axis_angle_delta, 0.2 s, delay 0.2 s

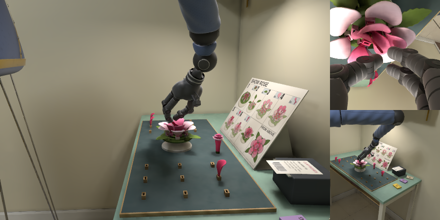R 715 -119 945, -23 53 -81, -97 -12 20, 5, tips 0 -15 177, 15 13 178, -15 13 178. Base. Camera 435 -926 1174, 28 93 -23, 96 -29 -2

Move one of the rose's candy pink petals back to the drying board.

position: 0.3 0.5 -1.2; rotation: -0.39 0.16 0.91 0.9; gripper: 0.5; thumb: 0.0 0.0 0.0; index: 0.0 0.0 0.0; middle: 0.0 0.0 0.0
base: 0.0 0.0 0.0
